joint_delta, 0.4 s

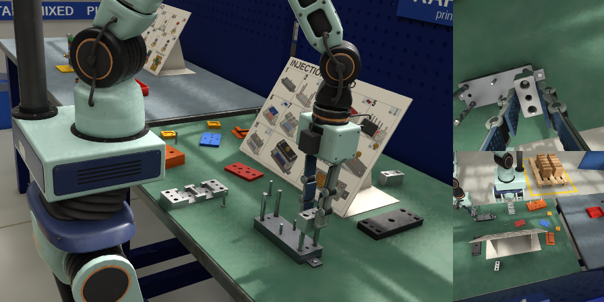R joints 50 26 4 120 -3 34 -44, 310 -299 100, -1 0 -100, 1 -100 0, 27. Torso joints 431. Base. Camera -287 -876 548, 52 76 -39, 84 -53 8

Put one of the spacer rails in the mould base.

R499513498503499483501473 B500500500
